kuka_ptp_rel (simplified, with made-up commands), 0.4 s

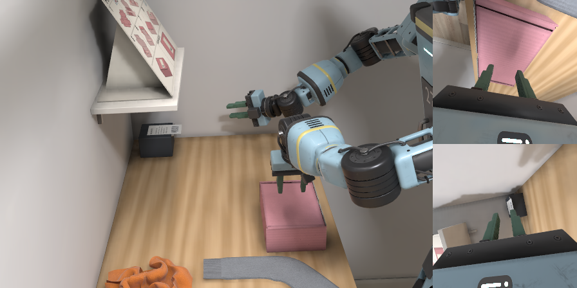R joints 44 69 -65 87 -29 -46 23, 546 -588 925, 86 -45 -23, -25 3 -97, 24. L joints 85 12 -91 89 78 -65 -13, 426 -75 920, 0 -34 -94, 100 0 0, 48. Torso joints 503. Base. Camera 639 1272 1716, -2 -90 -44, -100 4 -5

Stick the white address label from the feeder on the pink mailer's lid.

R: PTP_REL {A1 -0.45, A2 0.82, A3 0.05, A4 1.20, A5 -0.22, A6 -0.60, A7 0.51}
L: PTP_REL {A1 0.17, A2 0.34, A3 -0.12, A4 1.36, A5 -0.57, A6 -0.05, A7 1.13}
L: GRIP(48.6)
SET_base({forward 81.5, left -6.2, turn_left 2.56})
